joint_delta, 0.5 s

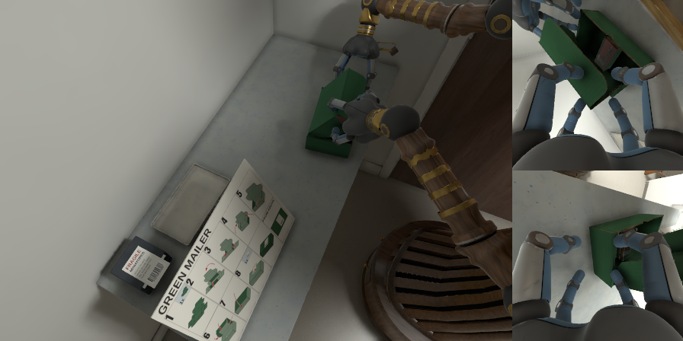R joints 10 35 3 41 32 -98 -75, 696 -206 70, -20 61 -77, 53 73 43, 88, tips 0 -54 179, 54 -1 179, 0 53 179, -54 0 179. L joints -62 -12 38 113 14 -60 30, 608 16 177, 57 -40 -72, -82 -21 -53, 77, tips 0 48 179, 49 0 179, 0 -48 179, -48 0 179. Torso joints 609. Base. Camera 387 660 972, 36 -36 -86, -79 -61 -7

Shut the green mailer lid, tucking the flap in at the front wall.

R497489496513493513499502t500500500i486493496m498501501r501500500 L473598468488240280449499t500500500i496500499m500501500r500500500 T499 B500500500
